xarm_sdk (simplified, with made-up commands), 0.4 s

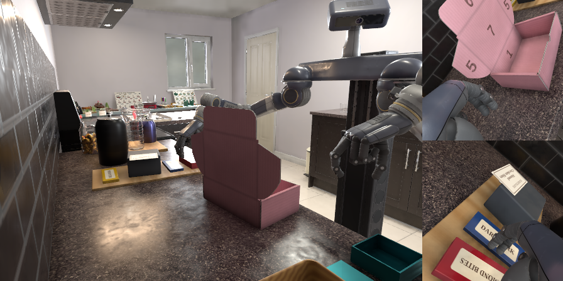R 535 -344 59, -1 3 -100, 100 1 -1, 68, tips 15 5 125, 24 88 126, 6 89 125, -10 40 66, -21 39 59. L 432 312 151, 6 -6 -100, -81 58 -9, 62, tips 15 -8 124, 24 -85 125, 6 -85 125, -10 -40 66, -21 -39 59. Base. Camera 974 643 350, -47 -86 -22, -88 48 -2
right.set_servo_cartesian([535.0, -343.8, 58.9, -179.3, -1.9, 90.5])
right.set_gripper_position(605)
right.move_thumb(14.8, 5.3, 124.5)
right.move_index(23.8, 88.4, 125.8)
right.move_middle(6.5, 88.7, 125.1)
right.move_ring(-10.0, 40.4, 65.9)
right.move_little(-21.5, 38.9, 59.2)
left.set_servo_cartesian([432.3, 312.3, 150.6, -175.0, -0.8, -125.7])
left.set_gripper_position(551)
left.move_thumb(14.9, -8.1, 124.2)
left.move_index(23.7, -85.3, 125.1)
left.move_middle(6.2, -85.3, 124.9)
left.move_ring(-10.3, -40.1, 66.2)
left.move_little(-21.4, -38.9, 59.3)
base.move(0.0, 0.0, 0.0)

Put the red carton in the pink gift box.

right.set_servo_cartesian([533.6, -343.7, 36.2, -179.2, -1.9, 90.7])
right.set_gripper_position(601)
right.move_thumb(14.9, 5.3, 124.6)
right.move_index(23.8, 88.0, 125.8)
right.move_middle(6.4, 88.5, 125.8)
right.move_ring(-10.1, 40.7, 65.1)
right.move_little(-20.7, 39.0, 58.9)
left.set_servo_cartesian([432.0, 312.3, 150.4, -175.0, -0.8, -125.7])
left.set_gripper_position(547)
left.move_thumb(14.5, -8.1, 124.1)
left.move_index(23.7, -85.5, 125.1)
left.move_middle(6.1, -85.2, 124.5)
left.move_ring(-10.4, -40.0, 66.1)
left.move_little(-20.7, -39.1, 58.8)
base.move(-0.1, 0.0, 0.0)
